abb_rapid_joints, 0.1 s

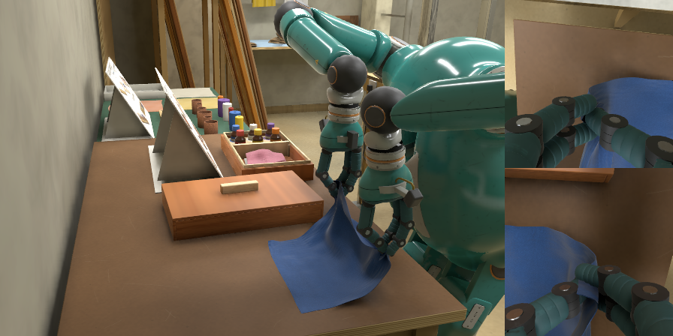R joints 127 19 -89 98 108 -73 -90, 327 127 119, 2 -1 -100, -98 -20 -2, 0, tips 0 -5 145, 12 -3 145, -12 4 148. L joints 92 101 -80 133 -76 80 57, 311 323 99, -12 -2 -99, 99 10 -12, 0, tips 0 6 145, 12 -2 147, -12 1 145. Torso joints 456. Base. Camera 675 993 502, -18 -92 -34, -98 19 0
T_ROB_R: MoveAbsJ [126.7,19.1,-88.7,97.7,108.2,-73.4,-90.3], vmax, fine, tool0;
T_ROB_R: g_MoveTo 0.0;
T_ROB_R: Set_thumb [0.0,-4.6,145.0];
T_ROB_R: Set_index [11.5,-2.6,145.3];
T_ROB_R: Set_middle [-11.5,4.0,147.9];
T_ROB_L: MoveAbsJ [92.4,101.5,-79.7,133.3,-75.7,79.8,56.7], vmax, fine, tool0;
T_ROB_L: g_MoveTo 0.0;
T_ROB_L: Set_thumb [0.0,6.0,144.7];
T_ROB_L: Set_index [11.5,-2.0,147.4];
T_ROB_L: Set_middle [-11.5,0.5,144.5];
Set_torso [455.8];
Set_base [0.0,0.0,0.0];

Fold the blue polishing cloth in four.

T_ROB_R: MoveAbsJ [126.6,18.9,-88.5,98.7,108.2,-73.2,-89.7], vmax, fine, tool0;
T_ROB_R: g_MoveTo 0.2;
T_ROB_R: Set_thumb [0.0,20.4,128.9];
T_ROB_R: Set_index [11.5,-19.5,135.3];
T_ROB_R: Set_middle [-11.5,-19.6,134.4];
T_ROB_L: MoveAbsJ [92.1,101.4,-79.8,133.8,-75.3,80.3,57.0], vmax, fine, tool0;
T_ROB_L: Set_thumb [0.0,-17.7,130.3];
T_ROB_L: Set_index [11.5,19.9,135.0];
T_ROB_L: Set_middle [-11.5,15.6,135.3];
Set_base [-0.1,-0.1,0.0];
